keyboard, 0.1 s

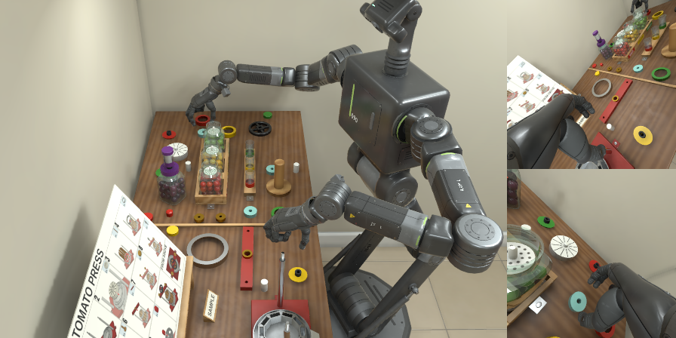R -194 1126 1684, 0 100 0, -99 0 -16, 54, tips 15 12 124, 24 81 125, 6 81 125, -10 40 66, -21 39 60. L 92 984 924, 0 100 0, 91 0 -42, 60, tips 15 -9 124, 24 -85 125, 6 -85 125, -10 -40 66, -21 -39 59. Base. Camera 1191, 0 63 78, 100 0 0

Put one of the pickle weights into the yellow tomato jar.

R> f4 L> x1
